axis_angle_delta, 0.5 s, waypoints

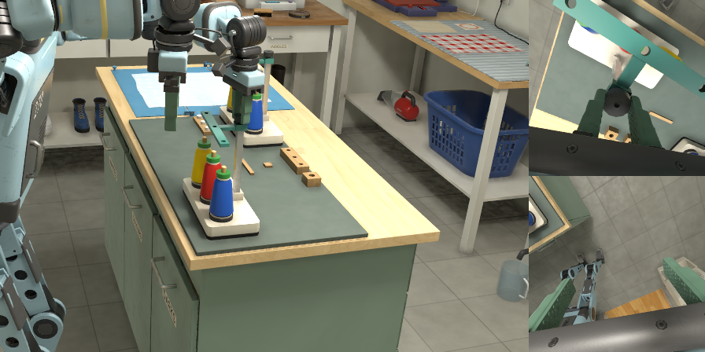R 401 -407 432, 0 0 -100, 0 -100 0, 110. L 554 12 270, 1 0 -100, -50 87 0, 29. Base. Camera 438 -1736 936, 10 90 -42, 99 -7 8

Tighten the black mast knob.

right position: -0.1 0.0 0.0
left position: -0.2 -0.1 0.0; rotation: -0.01 0.01 -1.00 19.2; gripper: 0.0
base: 0.0 0.0 0.0
